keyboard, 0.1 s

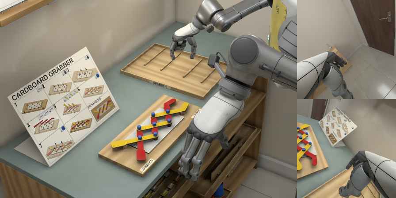R 107 991 1696, -1 100 0, -100 -1 5, 39, tips 12 13 134, 16 89 136, 7 47 80, -11 44 71. L 94 679 743, 0 100 1, 72 -1 70, 104, tips 9 10 133, 25 -112 135, 6 -113 135, -11 -113 131. Base. Camera 1159, -2 58 82, 100 4 0

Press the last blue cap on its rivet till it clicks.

R> d2 r2 w6
